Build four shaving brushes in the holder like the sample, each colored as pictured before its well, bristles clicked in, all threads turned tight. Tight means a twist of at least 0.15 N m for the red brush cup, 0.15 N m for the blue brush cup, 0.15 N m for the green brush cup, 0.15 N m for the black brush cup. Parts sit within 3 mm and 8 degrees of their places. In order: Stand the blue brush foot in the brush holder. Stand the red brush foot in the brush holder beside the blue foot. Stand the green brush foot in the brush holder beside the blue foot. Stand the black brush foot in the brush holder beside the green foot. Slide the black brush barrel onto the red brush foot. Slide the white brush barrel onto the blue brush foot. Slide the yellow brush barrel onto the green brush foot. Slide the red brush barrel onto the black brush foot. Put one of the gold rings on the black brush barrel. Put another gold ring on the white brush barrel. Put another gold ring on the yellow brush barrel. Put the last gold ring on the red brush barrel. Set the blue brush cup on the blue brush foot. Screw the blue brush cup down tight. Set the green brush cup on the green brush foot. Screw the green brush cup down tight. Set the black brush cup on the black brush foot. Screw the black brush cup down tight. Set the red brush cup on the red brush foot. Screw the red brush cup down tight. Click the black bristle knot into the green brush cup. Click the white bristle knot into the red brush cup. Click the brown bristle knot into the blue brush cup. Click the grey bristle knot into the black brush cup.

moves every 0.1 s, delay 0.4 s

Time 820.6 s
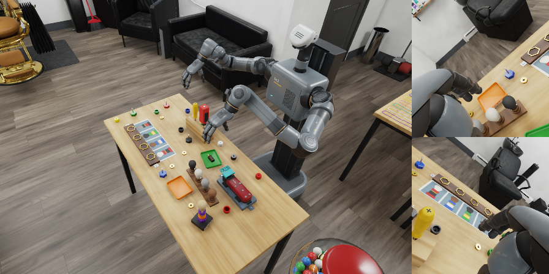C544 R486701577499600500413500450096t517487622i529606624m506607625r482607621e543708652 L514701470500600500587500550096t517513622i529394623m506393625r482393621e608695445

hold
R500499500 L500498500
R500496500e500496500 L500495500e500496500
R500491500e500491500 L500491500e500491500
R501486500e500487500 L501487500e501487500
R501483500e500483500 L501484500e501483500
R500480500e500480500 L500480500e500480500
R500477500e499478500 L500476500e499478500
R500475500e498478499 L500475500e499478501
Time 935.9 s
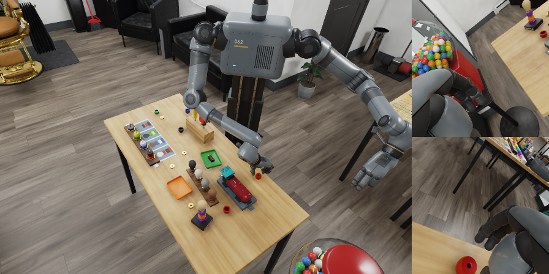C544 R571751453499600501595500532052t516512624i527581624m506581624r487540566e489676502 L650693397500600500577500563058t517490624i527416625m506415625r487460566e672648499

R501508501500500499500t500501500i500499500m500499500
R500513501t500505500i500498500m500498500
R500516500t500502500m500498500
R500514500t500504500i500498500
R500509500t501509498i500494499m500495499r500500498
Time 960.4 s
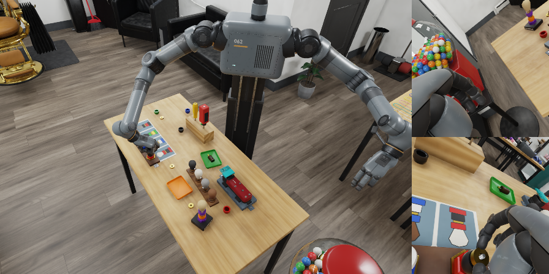C544 R429750483500600500600500507009t517528607i525562609m506544565r487541559e438651541 L650693397500600500577500563058t517490624i527416625m506415625r487460566e671648499

hold
hold
hold
hold
Ri500497499
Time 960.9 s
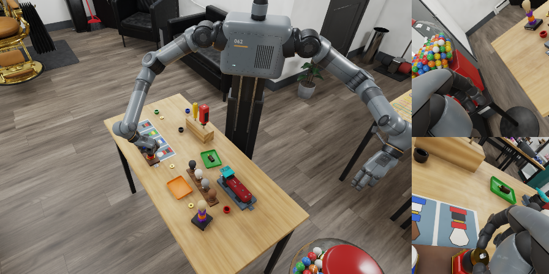C544 R429751483500600500600500507008t517528607i525562609m506544565r487541559e438652541 L650693397500600500577500563058t517490624i527416625m506415625r487460566e671648499

Rt500501500i500499500
R500500500500499500500t500499500i500501500
R501498500t500498500i500502500
R505489499500502500500t500497500i500502500
R512482495500504500500t500497500i500503500
R529492488500508500500t500493501i501508500m500500503r500499502
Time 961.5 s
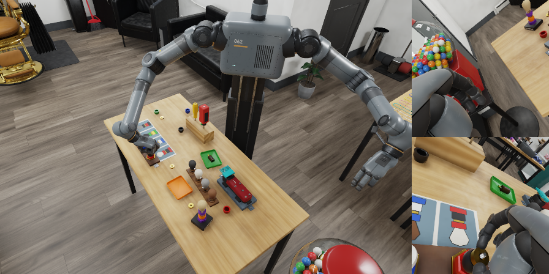C544 R429751483500600500600500507009t517528607i525563609m506544565r487541559e438652541 L650693397500600500577500563058t517490624i527416625m506415625r487460566e671648499

R546509480500511499500t501494500m500500506r500499505
R552518478500512499500m500500506r500499506
R551521477500512500500t500499500i500502500m500500506r500500505
R538522483500510500500m500500504r500500503
R525520489499508500500m500500503r500500502
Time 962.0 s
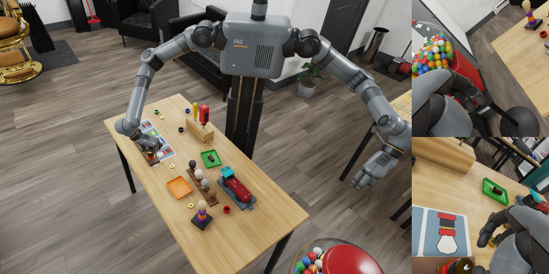C544 R433746481500600500600500504014t517525607i526566609m506544565r487541559e437649545 L650693397500600500577500563058t517490624i527416625m506415625r487460566e671648499

R510512495499504500500
hold
hold
hold
hold
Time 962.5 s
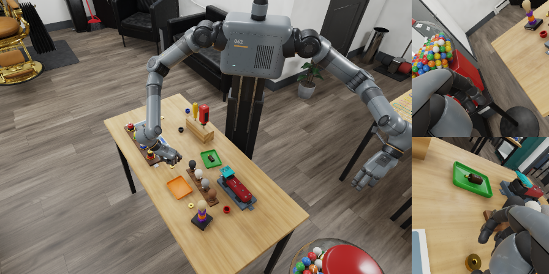C544 R458757470500600500598500482022t517519608i526573609m506544574r487540566e443659543 L650693397500600500577500563058t517490624i527416625m506415625r487460566e672648499

R500500500
R500502499
R500504498
R500505497
R500505497
R500505498
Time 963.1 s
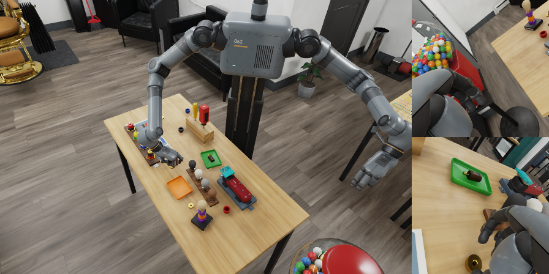C544 R458758470500600500598500481022t517520608i526573609m506544575r487540566e444659543 L650693397500600500577500563058t517490624i527416625m506415625r487460566e671648499

R500504499
R500504500
R500505500
R500505500
R500505500
